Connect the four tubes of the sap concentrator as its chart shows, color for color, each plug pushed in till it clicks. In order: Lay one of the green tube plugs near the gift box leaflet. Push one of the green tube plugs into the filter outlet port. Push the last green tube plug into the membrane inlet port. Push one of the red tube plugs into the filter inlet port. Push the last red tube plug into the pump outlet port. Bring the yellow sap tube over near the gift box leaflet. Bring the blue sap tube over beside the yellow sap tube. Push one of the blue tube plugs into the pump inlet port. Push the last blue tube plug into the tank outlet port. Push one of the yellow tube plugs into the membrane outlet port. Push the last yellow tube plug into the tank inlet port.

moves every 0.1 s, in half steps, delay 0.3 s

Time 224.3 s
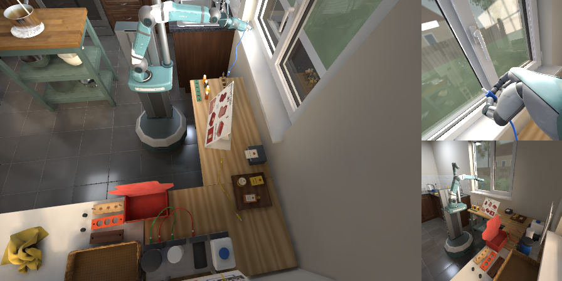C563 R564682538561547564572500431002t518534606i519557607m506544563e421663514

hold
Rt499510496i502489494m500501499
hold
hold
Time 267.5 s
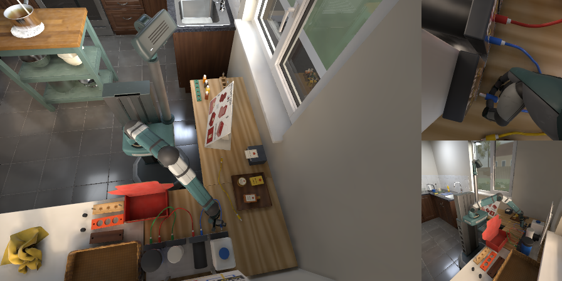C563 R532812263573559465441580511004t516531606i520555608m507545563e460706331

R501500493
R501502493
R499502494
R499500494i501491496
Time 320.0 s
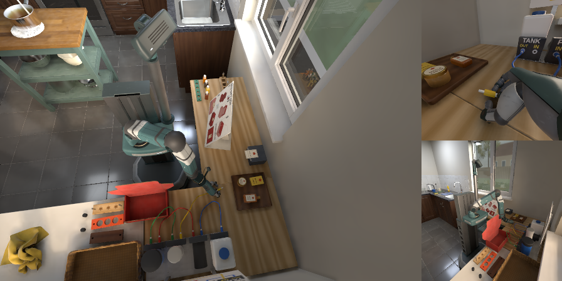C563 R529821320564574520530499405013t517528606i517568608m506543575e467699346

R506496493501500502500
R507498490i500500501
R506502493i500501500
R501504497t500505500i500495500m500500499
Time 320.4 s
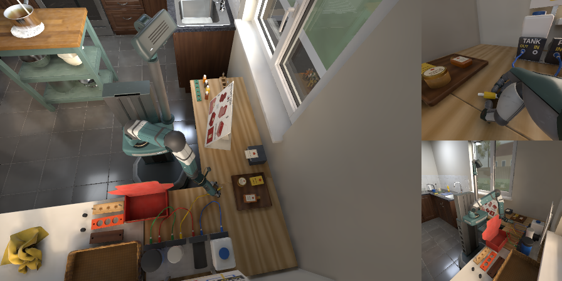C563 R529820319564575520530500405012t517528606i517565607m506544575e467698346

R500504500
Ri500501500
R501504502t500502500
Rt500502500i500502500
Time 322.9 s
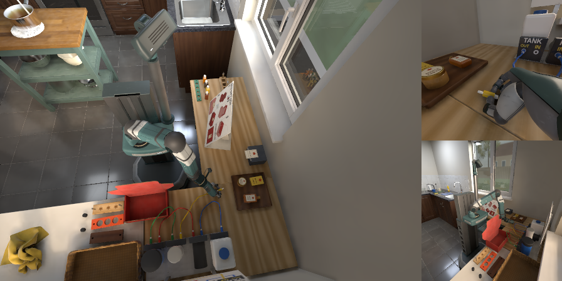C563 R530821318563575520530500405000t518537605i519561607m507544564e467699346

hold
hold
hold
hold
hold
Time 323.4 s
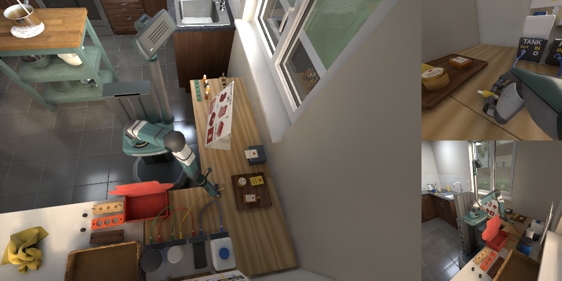C563 R530820318563575520530500405000t518537605i519561607m507545563e467698346

R501488497511504506500
R499476494523512514500t501509495
R498466490531518517500
R497462484536524517500
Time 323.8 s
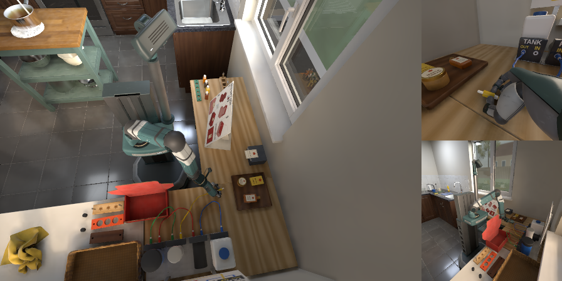C563 R530819318562575521529503404000t518537605i519561607m507545563e466696346

R498462475537530514500
R497466469535536511500
R497470462534540507500
R495474459529542502500
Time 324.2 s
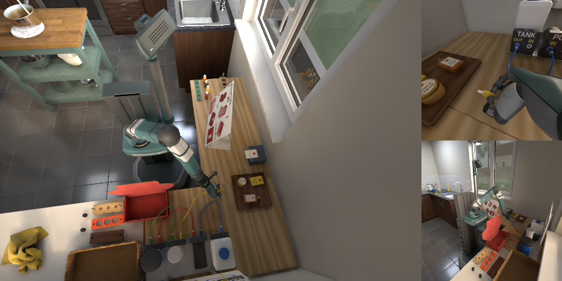C563 R530812315558576530510530405000t519537606i519561607m507545563e459687349

R493476455526544500500
R493476455526544500500
R493480455523546498500
R491484454523546497500
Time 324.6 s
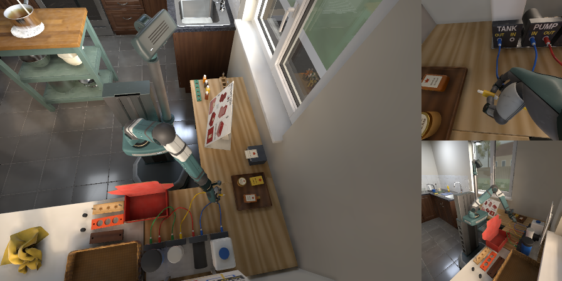C563 R529806306566570527480551416000t519537606i519561607m507545563e456684347

R488490453520546496500
R485496452519548494500
R483502451516548491500
R482508453515548489500
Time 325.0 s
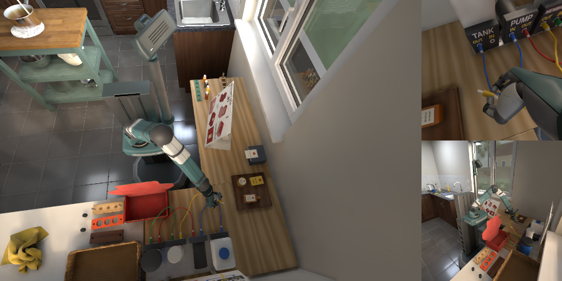C563 R528802296574565515456565438000t519537606i519561607m507545563e454684345

R481512452515548489500
R481514452515548489500
R481514452512546488500
R481514452510542489500
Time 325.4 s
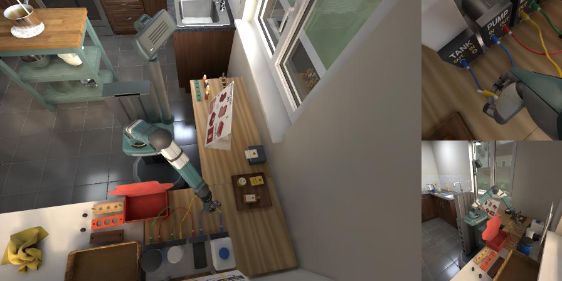C563 R525803285581559494443574465000t519537606i519561607m507545563e453687341

R486514454509534490500
R489516459505528491500
R492516462503522492500
R494516461502518495500
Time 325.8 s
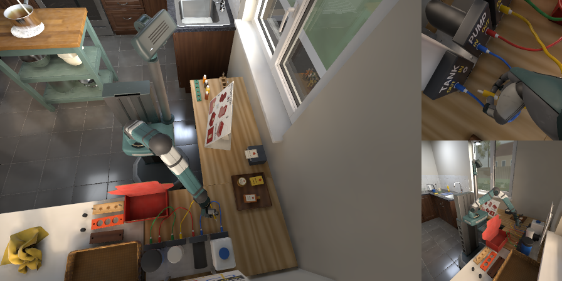C563 R521806274580554473442581490000t519537606i519561607m507545563e454691336

R495516463502514495500
R495514469500512496500
R497508484
R498500495499502498500
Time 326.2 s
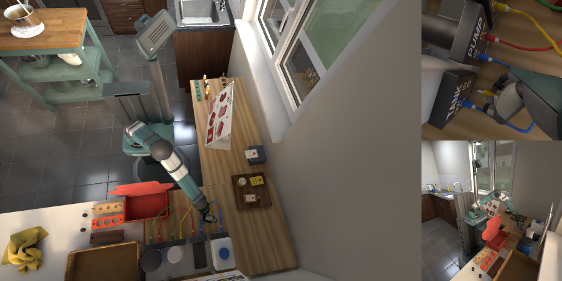C563 R520810266578551463445584499000t519537606i519561607m507545563e454696332

hold
hold
hold
R500500500
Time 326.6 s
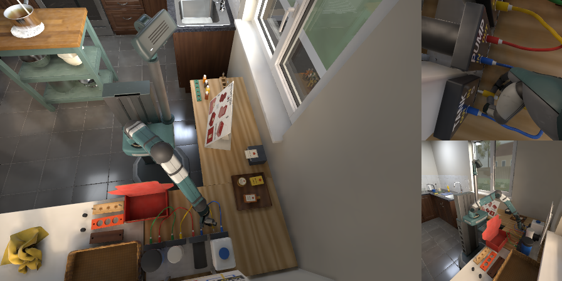C563 R520810263577549460446584501000t519537606i519561607m507545563e454697331

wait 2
R502498495t500510494i501490495
R503494492
R502496490
R502498490
R500500491
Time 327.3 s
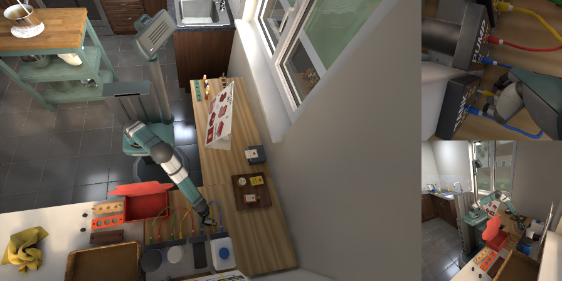C563 R520810263577550460446584501000t518537605i518561607m507545563e454697331

R501500493
R499500494500500500500
R499500494
hold
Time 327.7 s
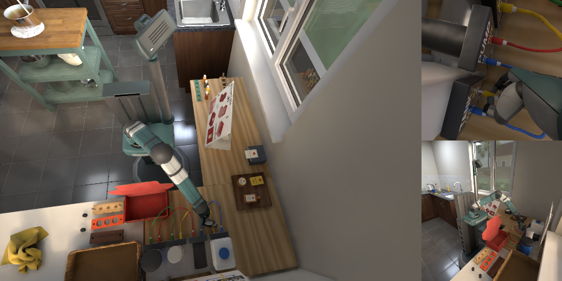C563 R521810261577550460446584501000t518537605i518561607m507545563e454698330

hold
hold
hold
hold
R500500496t501513493i502487494
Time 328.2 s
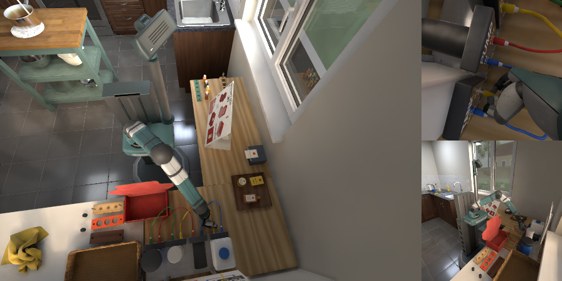C563 R521810260577550460446584501000t518537605i518561607m507545563e454698330

R501500493t501514492i502487493
R500500491
R501500488500500500500i503486492
hold
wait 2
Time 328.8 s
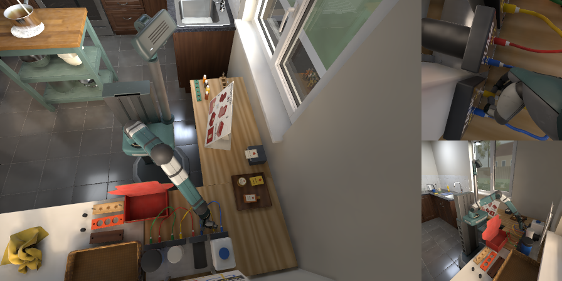C563 R521810259577550460446584501000t517538605i518561607m507545563e454699330

hold
hold
R503498492t504516490i504484490
R502498490t504517490i504483490
R503498492
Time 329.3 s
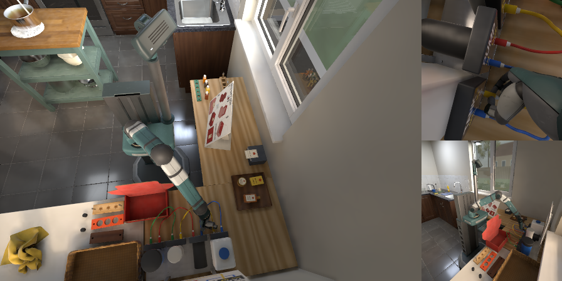C563 R521810259577550460446584501000t516538605i518561607m507545563e454699330

R501498493
R501498493
hold
hold
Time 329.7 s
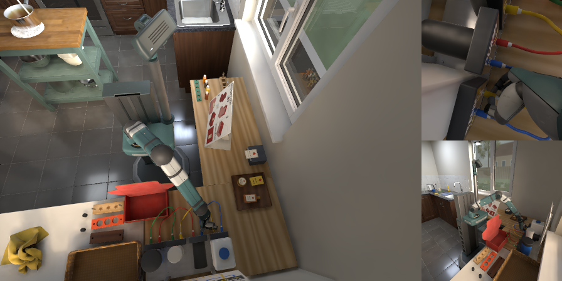C563 R521810258577550460446584501000t516538605i518561607m507545563e454700329

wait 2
Rt502509495i502490495
R501498497t500500499i500499500
Rt500498500i500502500
R501498502t500496500i500503500
R500502511
R497504519
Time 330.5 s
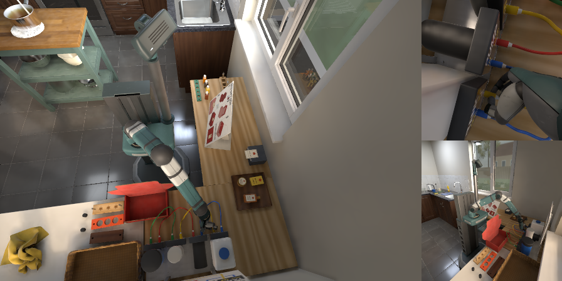C563 R521810258577550460446584501001t516537605i518561608m507545563e454699329

R496506521t500498501m500499502
R496506521t501503501i500495500m500499511
Rt502504501
R501502502i500495500
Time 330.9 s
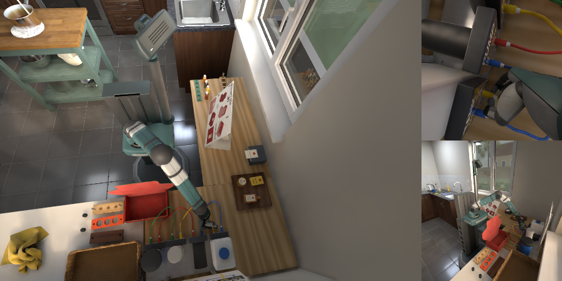C563 R520810260577550460446584501005t516534605i518564607m507545563e454698330

R501502497t501501500i501495500
R501500497i500495500
Rt500496500i500499500
R499500498t501503497i501495497m500500499
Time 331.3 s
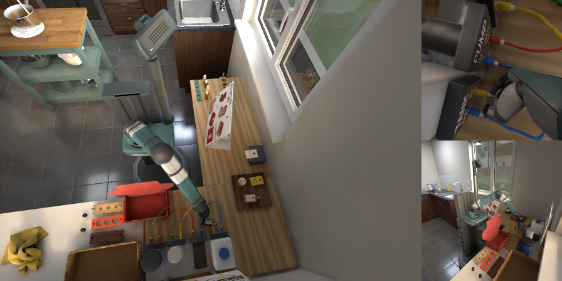C563 R520811262577550460446584501000t517537606i518559608m507543573e454698331

Rt502509495i502491495m500500497
hold
Rt501507497i501494497m500500497
Ri501493497m500500497
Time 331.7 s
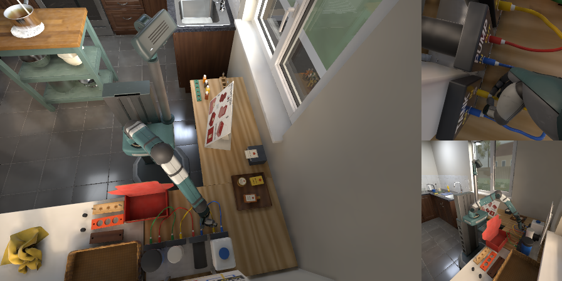C563 R520811262577550460446584501000t517536605i519556607m507543573e454698331

Rt501509496i501492496m500500497
R502498495t502512494i502489494m500500497
R502498490t502514493i502488493m500500497
R503496486i503487492m500500497
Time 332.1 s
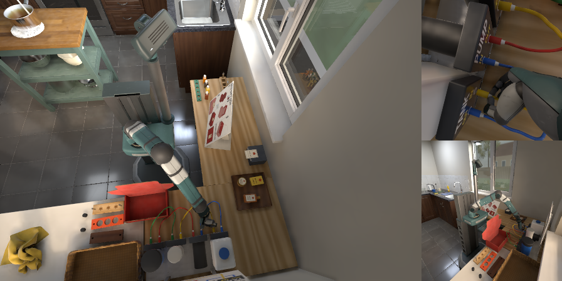C563 R520811262577550460446584501000t517537606i519555607m507544569e454698331

R505496482m500500497
R508494479
R511494475t503514492m500501498
R510494472
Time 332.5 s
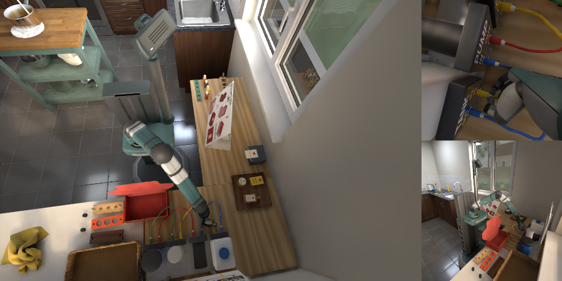C563 R520811262577550461446584501000t517537606i519555608m507544565e454699330

R510494474
R509492472
hold
hold
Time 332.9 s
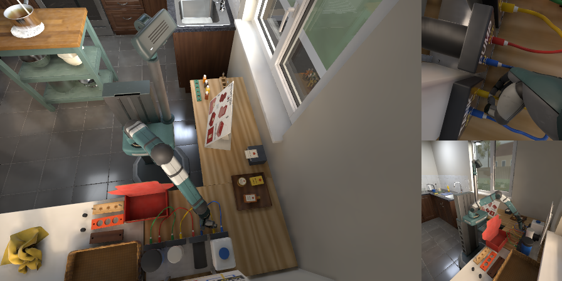C563 R520811260577551461445584501000t516538606i519556607m507545563e454700330

R503496486
R495498498t503513493
R495498502t503508495i502492495m500500502
R495496504t502498499i500503499m500499507
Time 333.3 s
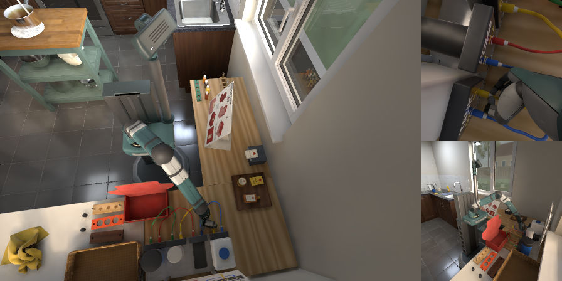C563 R520811260577550460445584501000t516538606i519556607m507545563e454699330

R486484513t502491501i499511500m500498508
R471470524t501489501i498512500m500500506
R463454536502496505500t500491502i498510501m499500505
R459438540508492512500t500497499i499506500
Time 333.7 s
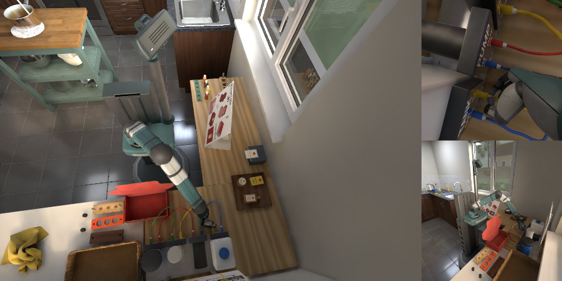C563 R518810261577550460446584501001t518535606i519559607m507543569e453696330

R459422536517484523500t500500499i499504500
R459412531523476533500t500506499i500497500
R446424530529472535500t500505500
R426444530531472535500i501495500
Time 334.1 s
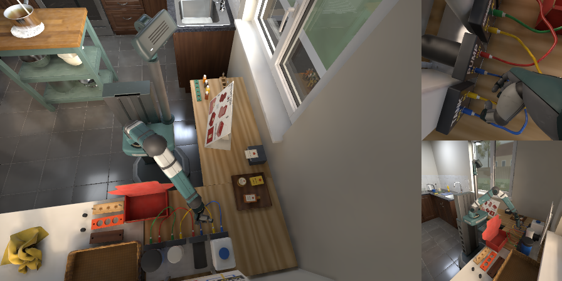C563 R509797269574559468439579502014t518527607i517569608m506543574e446684337

R412466528533472529500i501495500
R407480528533474525500i501495500
R404490531533476520500
R405496533531478517500t500498499i500498499
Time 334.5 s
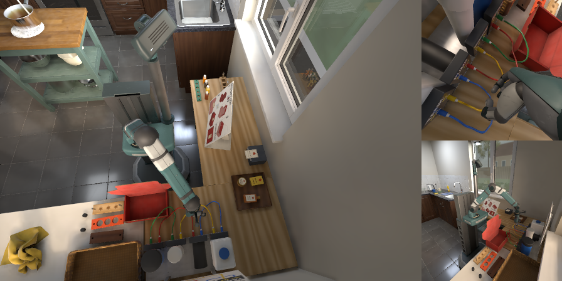C563 R494785277561579496421561502007t518532607i518564608m506543574e439677340

R405506533529482511500t501504497i501494497m500500499
R404516536525486507500t500501499i500497499m501500500
R408524538521490502500t501506498i501494498m500500498
R413526540515494500500t499499502i499503502m500500501
